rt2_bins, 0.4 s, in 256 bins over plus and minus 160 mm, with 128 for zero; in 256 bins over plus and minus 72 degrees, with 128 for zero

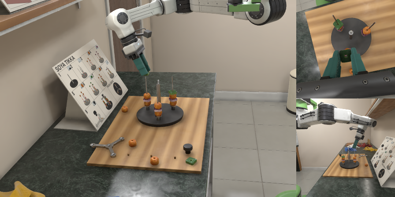R 780 44 1024, -40 3 -92, 7 100 0, 27. Base. Camera 475 1347 1494, 20 -89 -41, -98 -20 -6

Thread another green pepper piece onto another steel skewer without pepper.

0 128 128 114 128 128 128 190 128 128 128
